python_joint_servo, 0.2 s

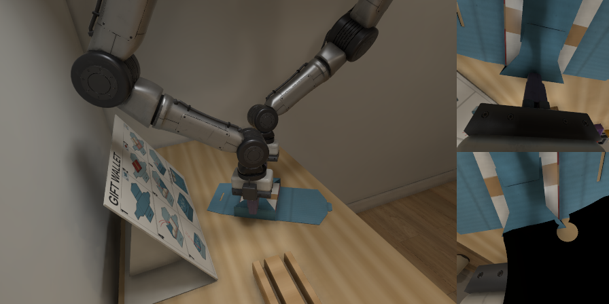R joints 32 -2 -109 64 46 -55 -60, 210 96 42, -15 9 -98, 54 84 0, 0. L joints 19 37 -111 99 7 -59 -110, 76 182 46, -1 1 -100, -54 -84 0, 0. Torso joints 741. Base. Camera -428 372 516, 84 -23 -49, -31 -95 -9
right.servo_j([0.555, -0.039, -1.903, 1.119, 0.803, -0.957, -1.052])
right.gripper.move(0.000)
left.servo_j([0.328, 0.645, -1.930, 1.726, 0.130, -1.028, -1.925])
left.gripper.move(0.000)
torso.move(0.741)
base.move(0.000, 0.000, 0.000)

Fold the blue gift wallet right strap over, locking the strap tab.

right.servo_j([0.553, -0.040, -1.904, 1.110, 0.801, -0.954, -1.053])
left.servo_j([0.331, 0.649, -1.931, 1.739, 0.137, -1.038, -1.928])
